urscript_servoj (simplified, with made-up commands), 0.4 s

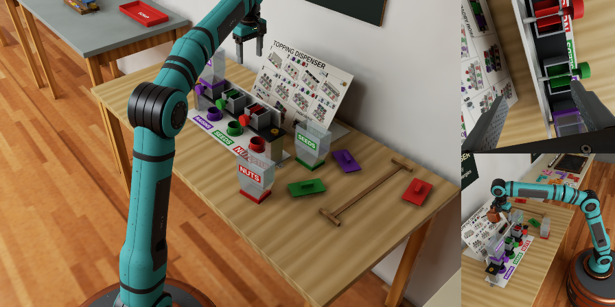R joints -30 18 65 0 97 -64, 725 377 340, 0 0 -100, -100 -7 0, 74. Base. Camera -52 -683 1000, 41 65 -64, 82 -56 -4
servoj([-0.5161, 0.3059, 1.1377, 0.0023, 1.6964, -1.1195])
rq_move(84)
set_base([0.000, 0.000, 0.0000])

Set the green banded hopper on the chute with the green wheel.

servoj([-0.3840, 0.2600, 1.2772, -0.0021, 1.6023, -1.2515])
set_base([0.000, 0.000, -0.0004])
